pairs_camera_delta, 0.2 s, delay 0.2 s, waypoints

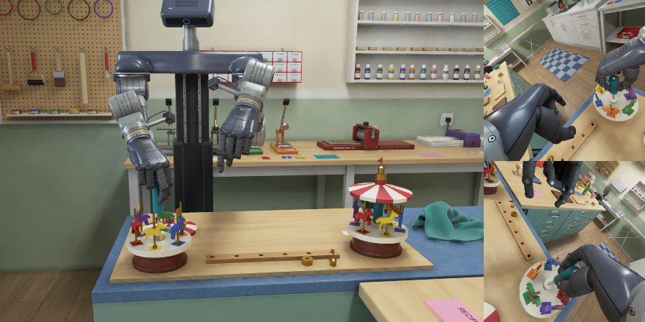R -194 82 1017, 6 97 22, 59 15 -79, 11, tips 16 34 124, 23 55 124, 7 64 124, -10 43 56, -22 41 51. L -38 7 1002, -18 95 25, 25 -20 95, 30, tips 15 -15 124, 15 -78 125, 6 -44 75, -9 -40 66, -21 -39 59. Base. Camera 470, 1 -98 -21

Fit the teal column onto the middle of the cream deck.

R: position x=+1 y=+26 z=+5 rotation rx=-0.8 ry=+0.0 rz=+0.2 grip=-11 thumb thumb_x=-2 thumb_y=+14 thumb_z=-5 index index_x=+0 index_y=-1 index_z=+0 middle middle_x=+0 middle_y=-11 middle_z=-5 ring ring_x=+0 ring_y=+0 ring_z=+0 little little_x=+0 little_y=+0 little_z=+1 | L: position x=+0 y=+0 z=+0 grip=-1 thumb thumb_x=+0 thumb_y=+0 thumb_z=+0 index index_x=+0 index_y=+0 index_z=+0 middle middle_x=+0 middle_y=+0 middle_z=-1 ring ring_x=+0 ring_y=-1 ring_z=+0 little little_x=+0 little_y=+0 little_z=+0 | base forward=+0 left=-1 turn_left=+0.0
